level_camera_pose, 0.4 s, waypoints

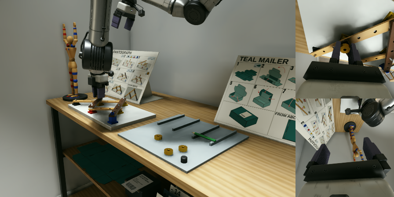R -128 -60 1193, -35 93 13, -50 -6 -86, 94. L -242 268 1097, -1 100 0, 76 0 -65, 24. Camera 336, 0 25 97, 100 1 0
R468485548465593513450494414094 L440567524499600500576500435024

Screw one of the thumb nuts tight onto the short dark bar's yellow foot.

L440567524500600500491500400000
